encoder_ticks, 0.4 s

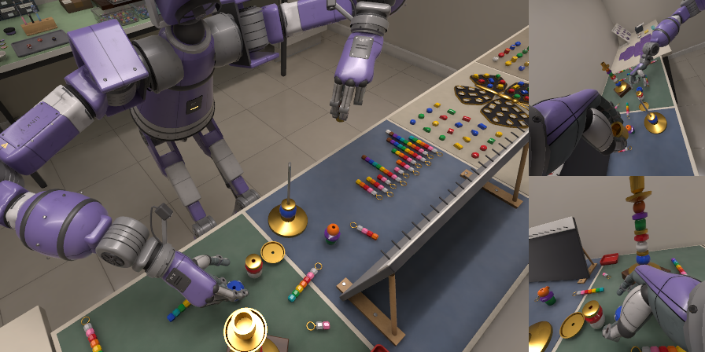R joints 81 76 -65 114 74 -24 60, 524 -204 59, 8 70 -71, 99 -11 0, 41, tips 15 8 124, 15 85 125, 7 43 74, -10 41 66. L joints 141 56 -79 110 110 -74 -2, 471 129 286, 0 0 -100, -51 86 0, 22, tips 15 -28 124, 24 -64 125, 6 -64 125, -11 -43 56. Torso joints 342. Base. Camera 797 -315 666, -54 40 -74, 62 78 -3
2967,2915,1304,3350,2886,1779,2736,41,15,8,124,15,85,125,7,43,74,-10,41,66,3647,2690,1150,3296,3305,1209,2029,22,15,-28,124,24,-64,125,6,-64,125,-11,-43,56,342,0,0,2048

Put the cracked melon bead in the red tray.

2942,2949,1299,3317,2940,1825,2685,41,15,8,124,15,85,125,7,44,74,-10,41,65,3647,2690,1150,3296,3305,1208,2029,7,16,-38,122,23,-59,124,7,-60,123,-11,-43,56,342,0,0,2048
